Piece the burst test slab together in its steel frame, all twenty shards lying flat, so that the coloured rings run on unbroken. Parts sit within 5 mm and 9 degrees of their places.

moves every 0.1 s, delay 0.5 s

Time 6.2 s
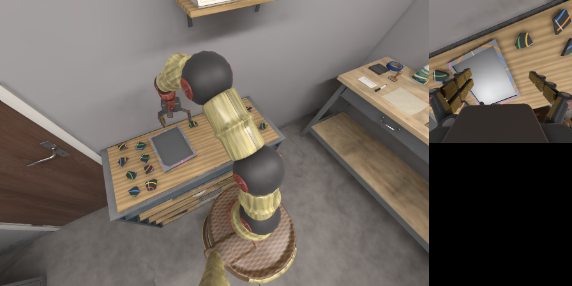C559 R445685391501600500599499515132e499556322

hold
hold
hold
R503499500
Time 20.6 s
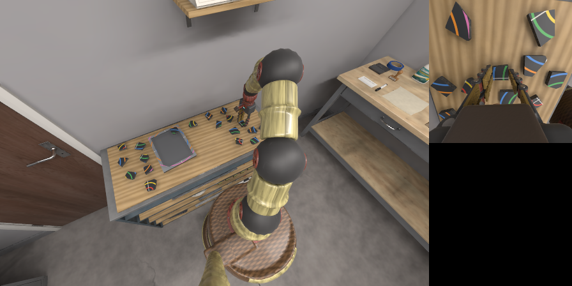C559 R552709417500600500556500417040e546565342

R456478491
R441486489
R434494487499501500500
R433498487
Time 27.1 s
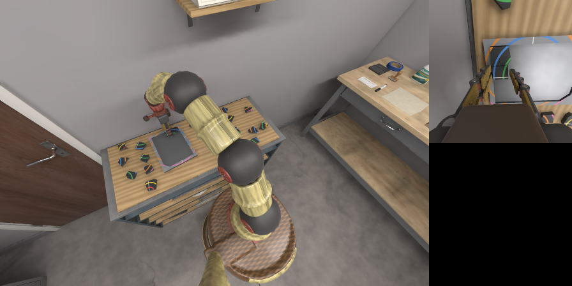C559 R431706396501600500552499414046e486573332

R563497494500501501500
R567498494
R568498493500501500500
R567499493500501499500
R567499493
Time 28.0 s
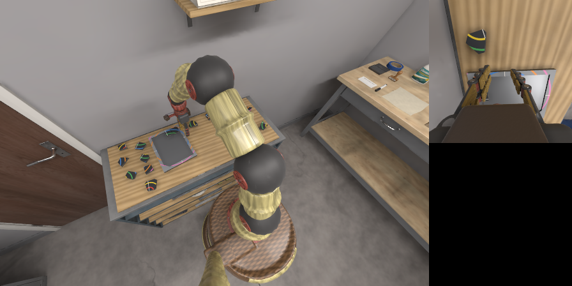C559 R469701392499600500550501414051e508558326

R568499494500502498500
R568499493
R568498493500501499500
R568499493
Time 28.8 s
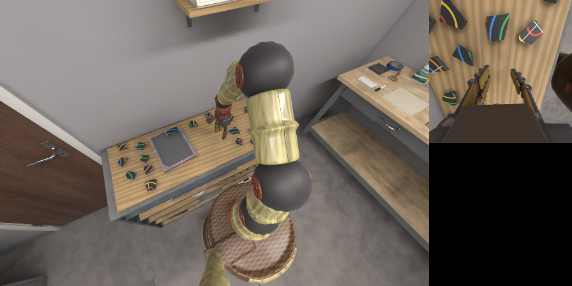C559 R521701387499600500548501412051e534550321

R548503495
R531506497
R517507498
R506504499500500499500
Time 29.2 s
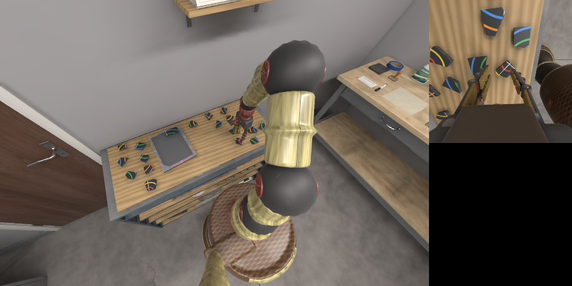C559 R549701384498600500547501412051e546549319

hold
R500498499
hold
R500499499
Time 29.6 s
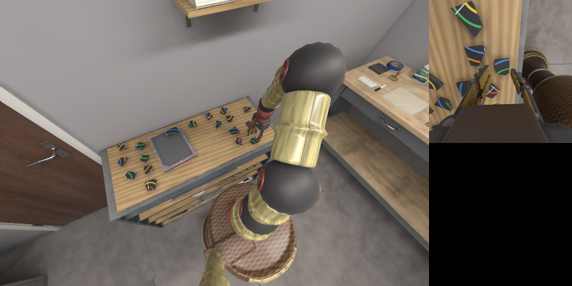C559 R566704383499600499546500411051e552551321

hold
R498499499
R498499499
R498499499
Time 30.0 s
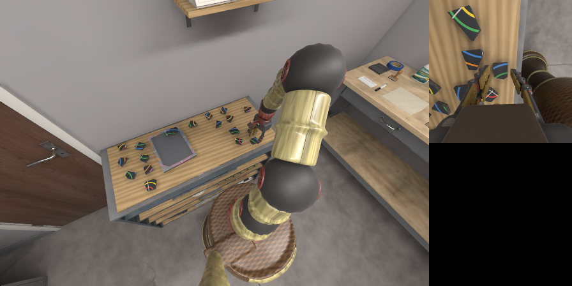C559 R567705383499600499546500411051e553552321

hold
hold
hold
R500502498
R500506498
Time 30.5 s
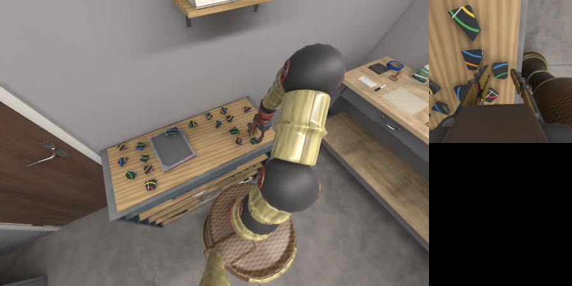C559 R567705383499600499546500411051e552552321

R500508498
R500507498500501499483
R499504498
R499501499
hold
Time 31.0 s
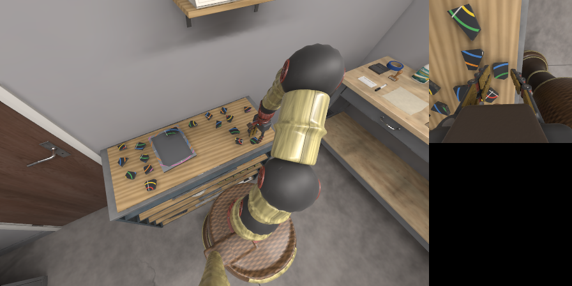C559 R567707383499600499546500411051e553553323

hold
hold
hold
R500498498501500500493
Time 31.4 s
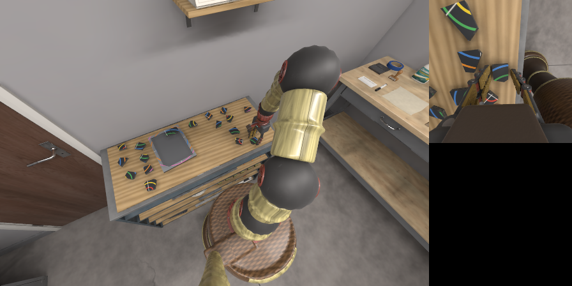C559 R567709382500600499546499411043e553554324

R499498498501500500504
hold
hold
hold
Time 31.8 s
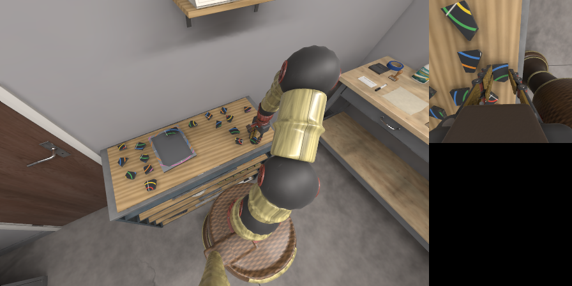C559 R567709383500600499546499411039e553554324

R500498499
hold
hold
hold
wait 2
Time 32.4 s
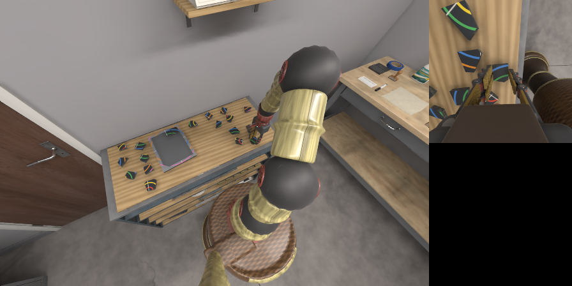C559 R567709382500600500546500411039e553554324

hold
R500498498
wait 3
R499488499
R496479499500499500500
R479474500500498500500
R459478500499495500500
R443485502500490500500
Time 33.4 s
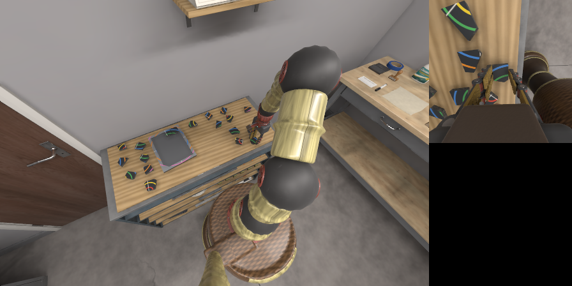C559 R567709382500600500546500411039e553554323

R436493503500485501500
R434498503500481501500
R434499503500477501500
R434499502500475502500
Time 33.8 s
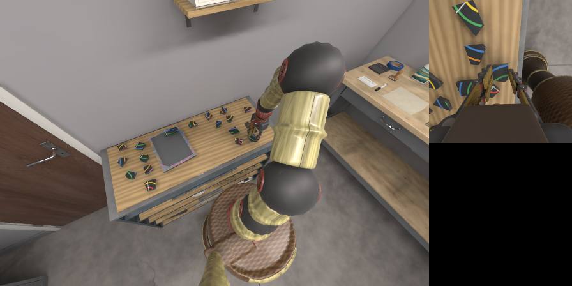C559 R555700383501600500550499414039e547549318

R434499502499474502500
R434499502499474502500
R433499503500474501500
R434499502500474501500
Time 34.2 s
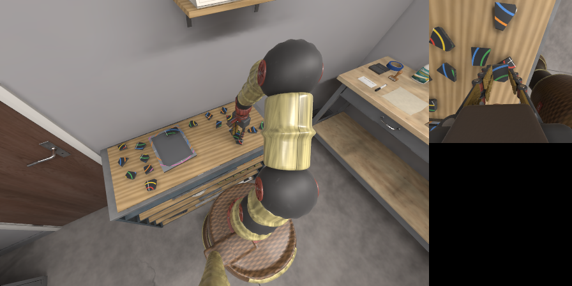C559 R532699384502600500570499429039e536548318

R434498503500474501500
R434499503500474502500
R434499503500474502500
R435499503500474502500
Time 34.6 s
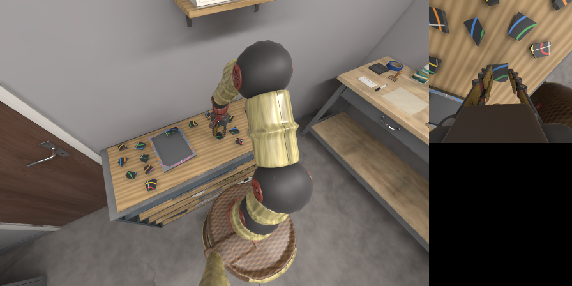C559 R505699386501600499591498459039e524550320

R435498504500474501500
R435499503500474501500
R435499503500475501500
R435499503500479502500
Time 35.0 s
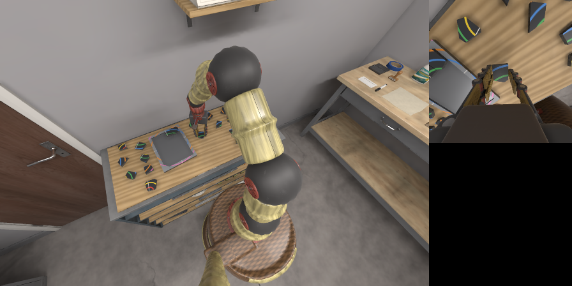C559 R477699387501600499600499495039e511554322

R437499503500483502500
R445501503500489502500
R455502502501493501500
R471504501
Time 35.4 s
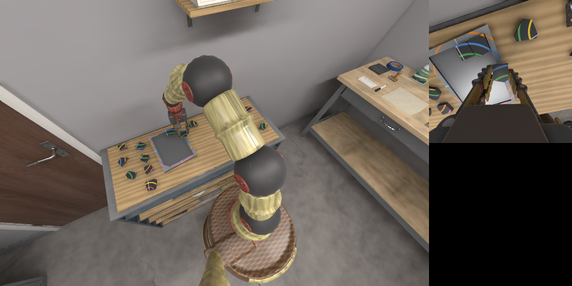C559 R450699388502600499595499532039e498561325

R485505501
R495504500
R500500500500500501500
hold
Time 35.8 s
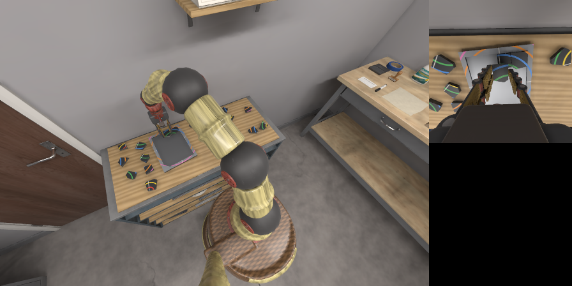C559 R425700390501600500587499549039e486569327

hold
R501498500
hold
R502498500
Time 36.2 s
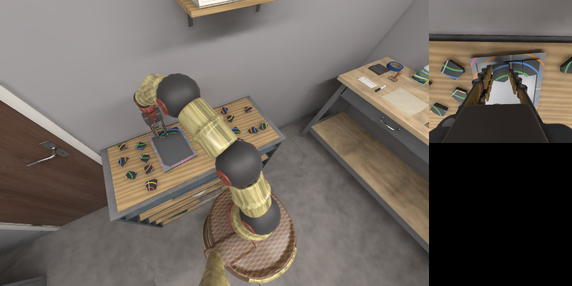C559 R422702390500600500587500549039e483572328

R503498501
hold
hold
hold
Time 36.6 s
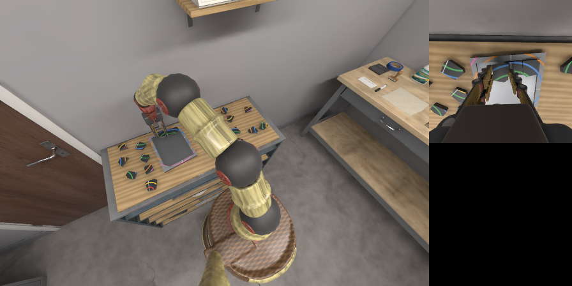C559 R422702390500600500587500549039e483572328

hold
hold
hold
hold
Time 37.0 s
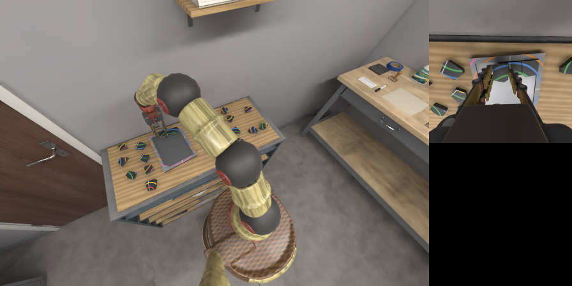C559 R422702390500600500587500549039e483572328

hold
R502498499
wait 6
R501500499
R502503499500500501500
R502505499
R502505499
R502504499
R503503500
hold
R502500500500500500510
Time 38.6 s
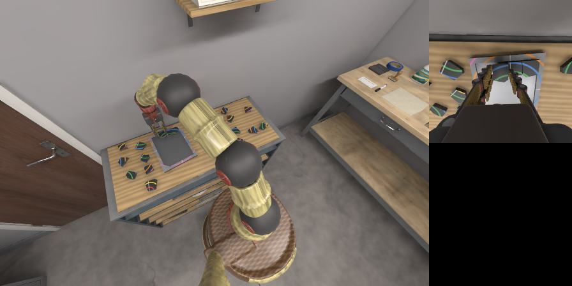C559 R422704390500600500587500549039e483572328

R501499499500500500506
hold
hold
hold
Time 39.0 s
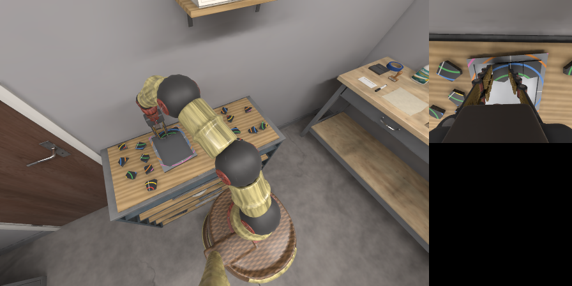C559 R423706390500600500587500549039e483573329

hold
hold
hold
R503490500
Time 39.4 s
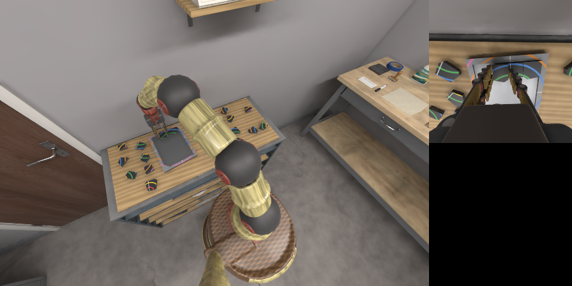C559 R423706390500600500587500549039e482573329

R507483502500501500500
R522483511500502500500
R540492520500503500507
R551497528500507500500
R555498530500511500500
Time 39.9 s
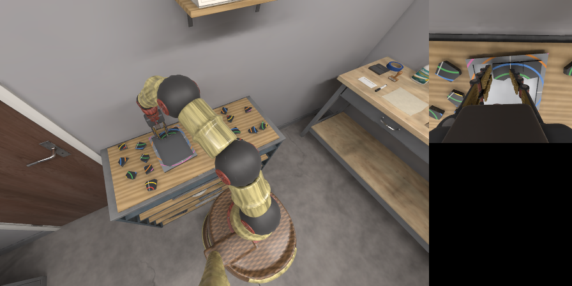C559 R423705390500600500587500549045e483573329

R556498530500514500500
R555497530500516500500
R556498529500516499500
R556498530500516499500
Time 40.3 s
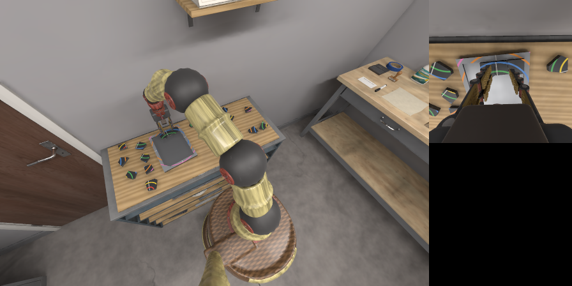C559 R436701398500600500590501544045e491569332

R556499530500516499500
R556499530500516499500
R556499530501516499500
R555498530501517499500
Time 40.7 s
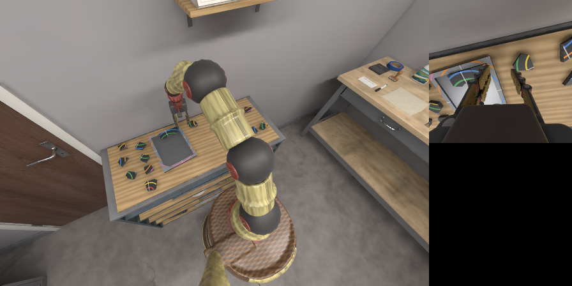C559 R462701412499600499598501521052e502568337

R555497529500517500500
R555498529500516500500
R555499529501514499500
R553499528501512499500
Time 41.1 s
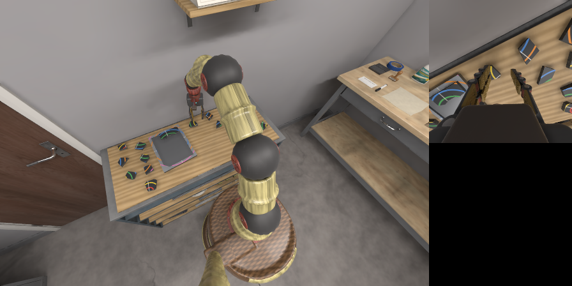C559 R482701423499600499600501500052e512569344

R546501524501508499500
R537504519500505499500
R523506512
R511506506
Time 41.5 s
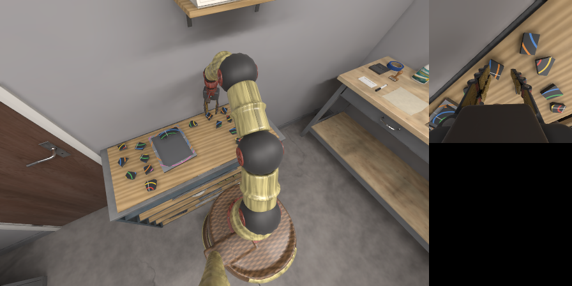C559 R505701436499600499597501477052e523573350

R503503501
hold
hold
hold
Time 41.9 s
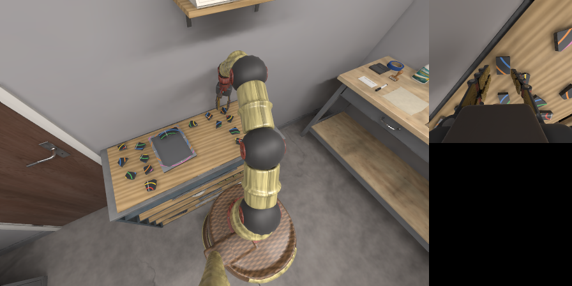C560 R521704445499600498595500468052e530578356

hold
hold
R498499498
R497498498
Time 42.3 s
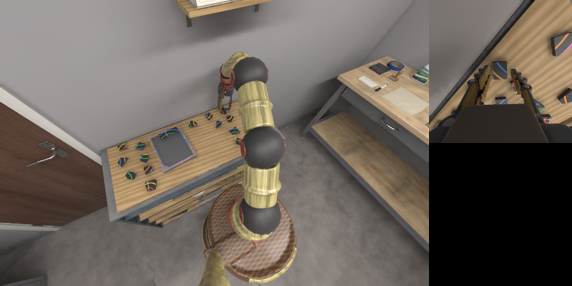C559 R522704445500600499595500469052e531579356

R498498498
hold
hold
R500503498501500500500
R500507498
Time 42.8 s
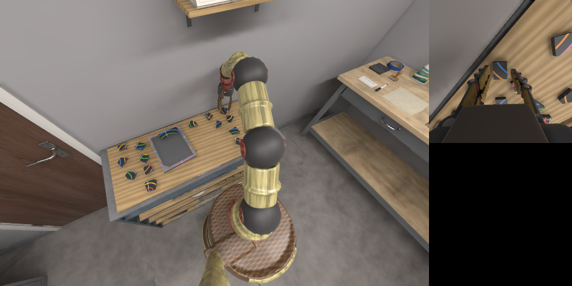C559 R521705445500600499595500469052e531579356

R500508498
R499506499500499500482
R499503499
R499501498
R500499498
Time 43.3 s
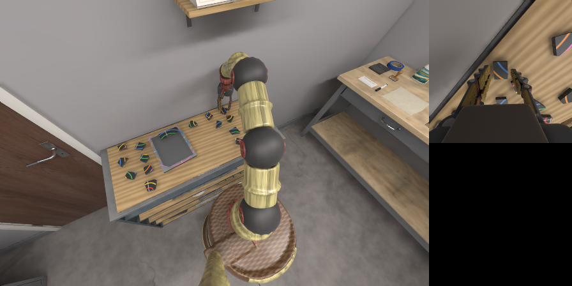C559 R521707445500600499595500469052e531579357

hold
hold
hold
hold
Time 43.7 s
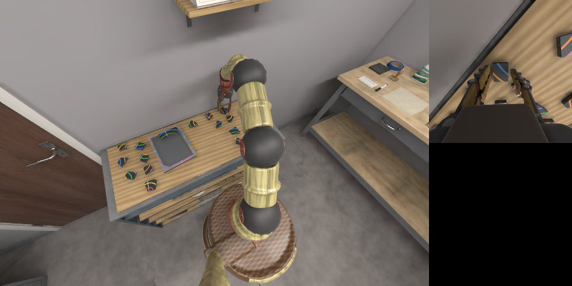C559 R521709445500600499595500469051e531581357

R499489499500500500493
R497480497500501500504
R484474490
R468476480500502500500
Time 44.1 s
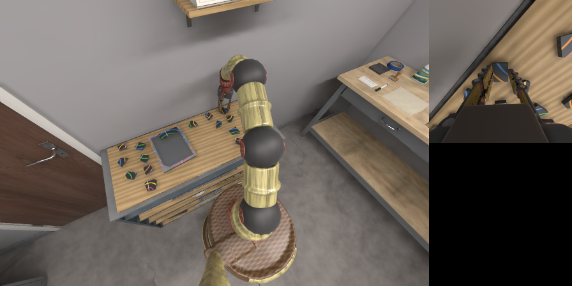C559 R521709445500600499595500469039e531581357

R454484473500505499500
R447492470500508500500
R444498469500510500500
R445498469500512501500
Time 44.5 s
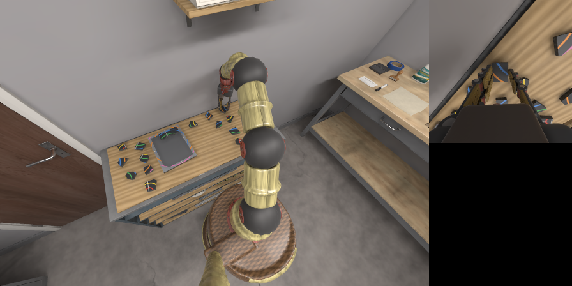C560 R516702442500600500595500468039e529577354

R446498468499513501500
R446498468499513501500
R445498468500512501500
R445499468500512501500
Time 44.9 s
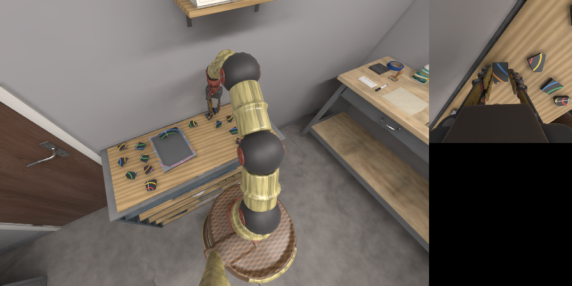C559 R498699432501600500591499459039e520570347

R446499469500512501500
R446498469500513501500
R446498469500513501500
R447498469499513501500
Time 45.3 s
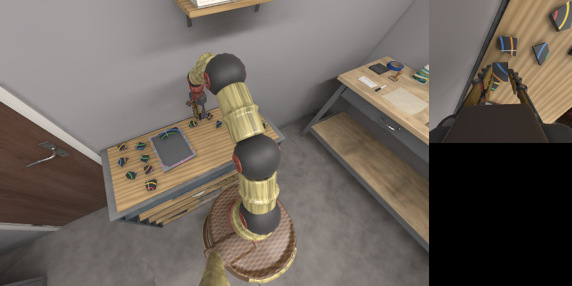C559 R475699419501600500582499443039e509567340

R447498469499512501500
R447498470500512501500
R447498470500511500500
R449499470500509501500
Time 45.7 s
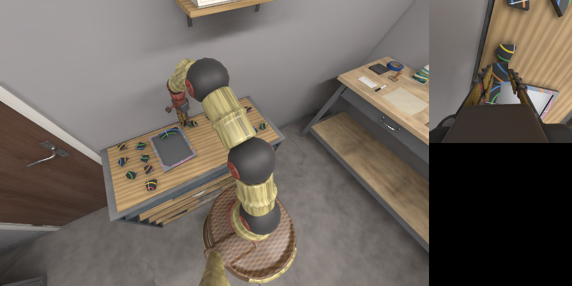C559 R449699405501600500568500427039e498567334

R456500474500505501500
R465502479500503501500
R477503486
R488505492
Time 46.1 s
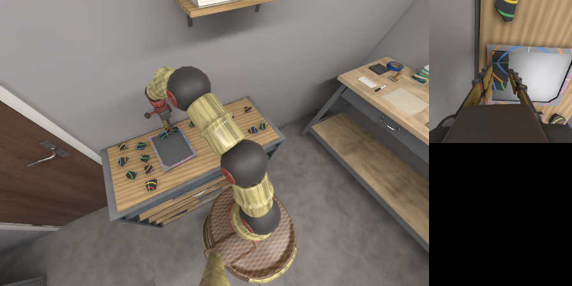C559 R429699394502600500556499417039e486570329

R496502497
hold
hold
hold
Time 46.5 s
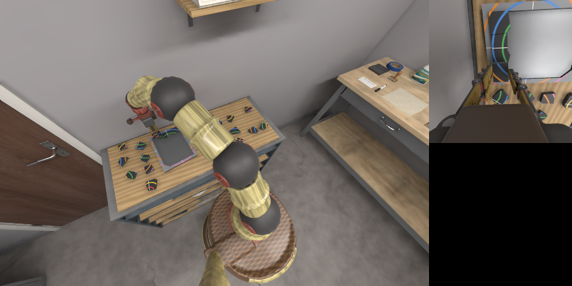C559 R414701385502600500551499414039e479573325

hold
R502499500
R504498500
R504498500
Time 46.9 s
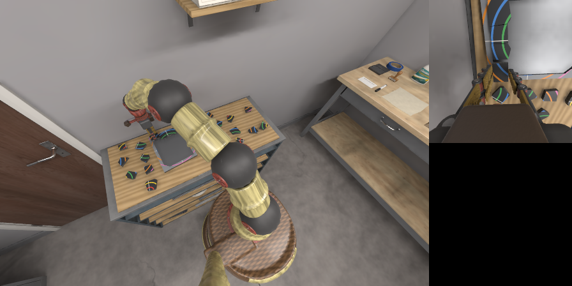C559 R412702385501600500551500414039e477574325

hold
hold
hold
hold
hold
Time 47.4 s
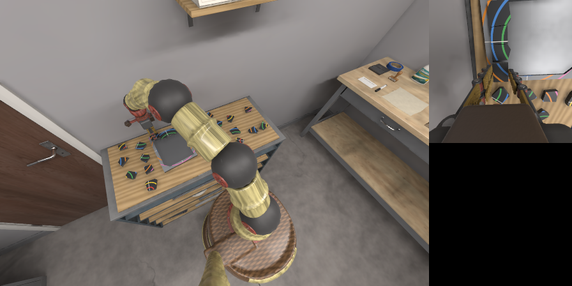C559 R413702385501600500552500414039e478574325

hold
R501499500
R501501500499500501500
R501504500
R502505500
R502504499
R503502500
R503503500
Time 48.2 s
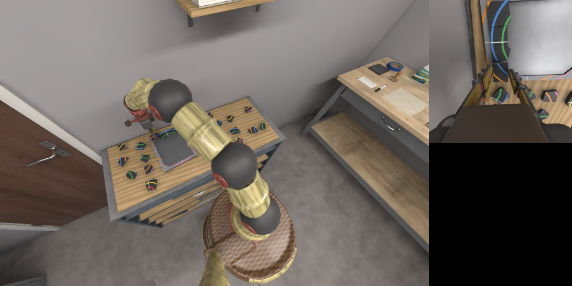C559 R412702385501600500552499414039e478574326

R502505500
hold
R501500499500500500510
R501498499500500500505
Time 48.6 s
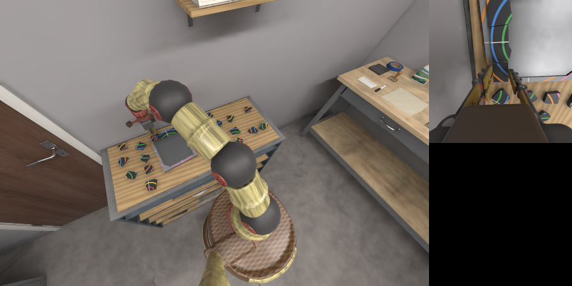C559 R413705385500600499552499414039e477575326

hold
hold
hold
hold
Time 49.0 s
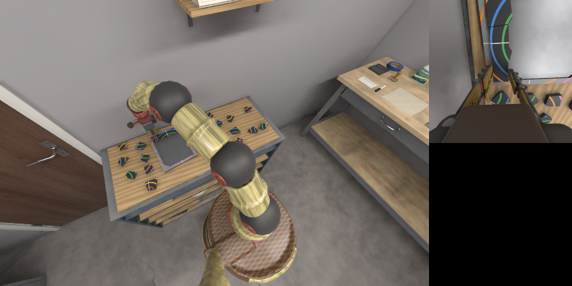C559 R413707385500600499552499414039e477576327

hold
hold
R502490499
R502482496
